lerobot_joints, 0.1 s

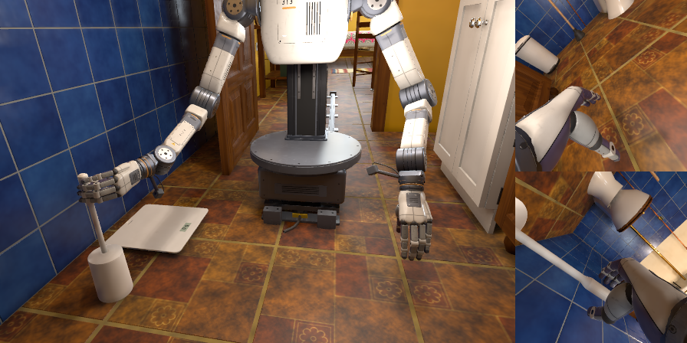R joints 14 23 -8 60 -106 -25 42, 648 -506 340, 49 -87 1, 87 49 -2, 58, tips 15 10 125, 21 85 125, 4 81 126, -13 81 122, -28 84 110. L joints 1 29 -21 80 16 -37 22, 492 311 162, 0 0 -100, -100 0 0, 96, tips 15 12 123, 21 -106 124, 4 -106 125, -13 -107 122, -28 -104 102. Torso joints 270. Base. Camera 1279 113 702, -89 -22 -40, -22 97 -5
{"right_j1.pos": 13.6, "right_j2.pos": 22.7, "right_j3.pos": -8.1, "right_j4.pos": 59.7, "right_j5.pos": -105.7, "right_j6.pos": -24.7, "right_j7.pos": 42.3, "right_grip.pos": 60, "right_thumb_x.pos": 14.9, "right_thumb_y.pos": 10.2, "right_thumb_z.pos": 124.7, "right_index_x.pos": 20.8, "right_index_y.pos": 85.2, "right_index_z.pos": 125.3, "right_middle_x.pos": 3.6, "right_middle_y.pos": 81.1, "right_middle_z.pos": 125.6, "right_ring_x.pos": -12.7, "right_ring_y.pos": 80.7, "right_ring_z.pos": 122.1, "right_little_x.pos": -28.3, "right_little_y.pos": 84.4, "right_little_z.pos": 110.5, "left_j1.pos": 1.1, "left_j2.pos": 29.4, "left_j3.pos": -20.9, "left_j4.pos": 80.0, "left_j5.pos": 15.8, "left_j6.pos": -36.7, "left_j7.pos": 21.7, "left_grip.pos": 100, "left_thumb_x.pos": 15.0, "left_thumb_y.pos": 12.0, "left_thumb_z.pos": 123.1, "left_index_x.pos": 21.1, "left_index_y.pos": -105.6, "left_index_z.pos": 124.2, "left_middle_x.pos": 4.0, "left_middle_y.pos": -106.2, "left_middle_z.pos": 125.3, "left_ring_x.pos": -12.6, "left_ring_y.pos": -106.9, "left_ring_z.pos": 121.5, "left_little_x.pos": -28.2, "left_little_y.pos": -104.4, "left_little_z.pos": 102.2, "t1.pos": 270.2, "forward.pos": 0.0, "left.pos": 0.0, "turn_left.pos": 0.0}

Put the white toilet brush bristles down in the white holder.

{"right_j1.pos": 13.6, "right_j2.pos": 22.7, "right_j3.pos": -8.1, "right_j4.pos": 59.7, "right_j5.pos": -105.7, "right_j6.pos": -24.7, "right_j7.pos": 42.3, "right_grip.pos": 73, "right_thumb_x.pos": 14.9, "right_thumb_y.pos": 3.4, "right_thumb_z.pos": 124.4, "right_index_x.pos": 20.7, "right_index_y.pos": 89.7, "right_index_z.pos": 124.8, "right_middle_x.pos": 3.7, "right_middle_y.pos": 89.5, "right_middle_z.pos": 125.6, "right_ring_x.pos": -12.7, "right_ring_y.pos": 89.7, "right_ring_z.pos": 122.1, "right_little_x.pos": -27.3, "right_little_y.pos": 91.4, "right_little_z.pos": 108.5, "left_j1.pos": 1.1, "left_j2.pos": 29.4, "left_j3.pos": -20.9, "left_j4.pos": 80.0, "left_j5.pos": 15.8, "left_j6.pos": -36.7, "left_j7.pos": 21.7, "left_grip.pos": 100, "left_thumb_x.pos": 15.0, "left_thumb_y.pos": 12.0, "left_thumb_z.pos": 123.1, "left_index_x.pos": 21.1, "left_index_y.pos": -105.6, "left_index_z.pos": 124.2, "left_middle_x.pos": 4.0, "left_middle_y.pos": -106.2, "left_middle_z.pos": 125.3, "left_ring_x.pos": -12.6, "left_ring_y.pos": -106.9, "left_ring_z.pos": 121.5, "left_little_x.pos": -28.2, "left_little_y.pos": -104.3, "left_little_z.pos": 102.2, "t1.pos": 270.2, "forward.pos": -0.1, "left.pos": 0.0, "turn_left.pos": 0.0}
